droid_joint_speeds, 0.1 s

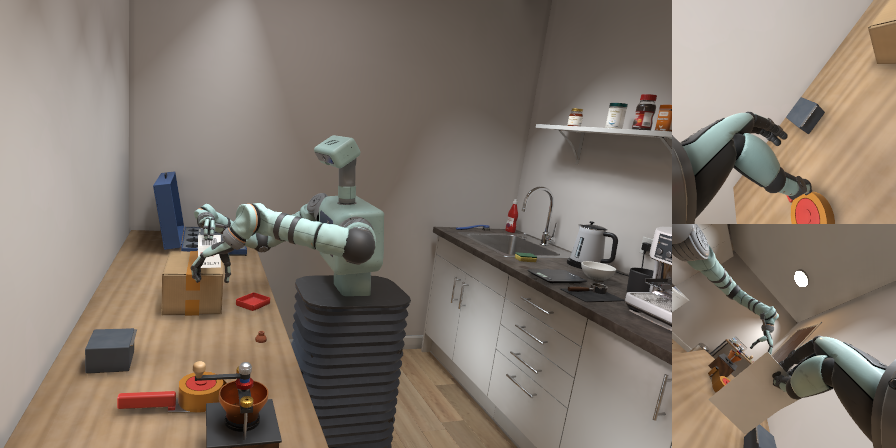R joints 47 30 -13 90 137 -79 -33, 501 -47 283, 1 77 -64, 0 64 77, 0, tips 12 39 102, 18 46 105, 1 46 104. L joints 61 94 -44 110 105 -73 48, 498 354 281, 0 0 -100, -99 17 0, 61, tips 12 -3 104, 18 -76 105, 3 -76 105. Torso joints 270. Base. Camera 538 1631 733, -27 -94 -21, -96 26 9

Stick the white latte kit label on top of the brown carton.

[0.00, 0.00, 0.00, 0.00, 0.00, 0.00, 0.00, 1.00, 0.000, 0.000, 0.000, -0.001, -0.013, -0.012, 0.000, 0.000, 0.000, 0.00, 0.00, 0.00, 0.00, 0.00, 0.00, 0.00, 0.25, 0.000, 0.000, 0.000, 0.000, 0.000, 0.000, 0.000, 0.000, 0.000, 0.000, 0.000, -0.269, 0.00]
